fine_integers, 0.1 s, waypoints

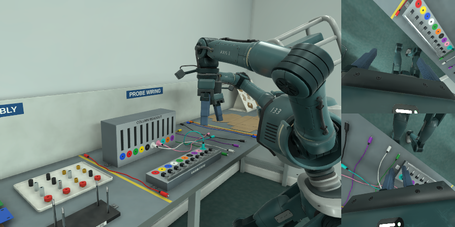R 313 -194 179, -25 14 -96, -30 93 21, 21. L 362 206 278, 0 0 -100, 0 -100 0, 110. Base. Camera 328 935 450, 19 -96 -22, -98 -20 1
31273,-19355,17862,4762,-28592,-2608,2053,36237,20574,27794,31408,9,-14,11000,0,0,0

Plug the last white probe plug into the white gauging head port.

26574,-21334,16862,-93,-27459,-2701,2053,36238,20549,27827,31416,6,-2,11000,-5,-14,4
